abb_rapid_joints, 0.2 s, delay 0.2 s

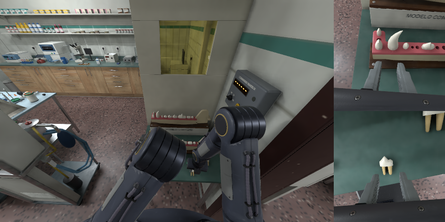R joints -27 44 -27 125 -12 12 27, 375 -171 57, 8 -1 -100, -16 -99 0, 35. L joints -63 60 -60 131 -26 -35 51, 483 106 149, 72 -12 -68, -13 -99 3, 27. Torso joints 563. Base. Camera 59 0 789, 78 1 -62, 1 -100 0
T_ROB_R: MoveAbsJ [-27.2,44.0,-27.5,125.2,-12.2,12.4,27.3], vmax, fine, tool0;
T_ROB_R: g_MoveTo 35.5;
T_ROB_L: MoveAbsJ [-62.7,59.9,-60.1,131.3,-26.4,-35.5,51.4], vmax, fine, tool0;
T_ROB_L: g_MoveTo 27.0;
Set_torso [562.6];
Set_base [0.0,0.0,0.0];

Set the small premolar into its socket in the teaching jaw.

T_ROB_R: MoveAbsJ [-27.4,44.9,-27.1,124.9,-11.5,12.5,27.8], vmax, fine, tool0;
T_ROB_L: MoveAbsJ [-55.2,37.5,-45.5,127.7,-44.1,-1.1,58.3], vmax, fine, tool0;
